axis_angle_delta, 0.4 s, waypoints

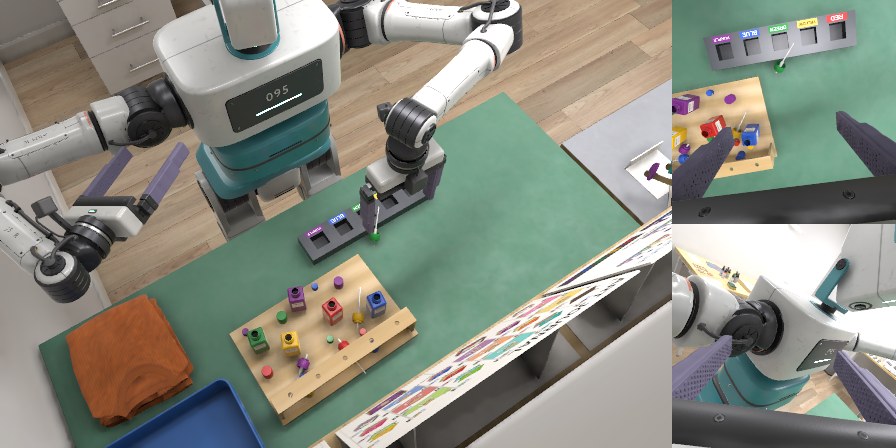R 180 -259 399, -64 75 -13, 66 63 40, 128. L 429 99 250, 0 0 -100, 0 100 0, 128. Base. Camera 836 -251 1178, -42 22 -88, 51 86 -3

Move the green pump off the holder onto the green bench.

right position: 2.4 0.9 -11.3; rotation: -0.46 -0.88 0.11 23.9
left position: 0.0 0.0 0.0
base: 0.0 0.0 0.0
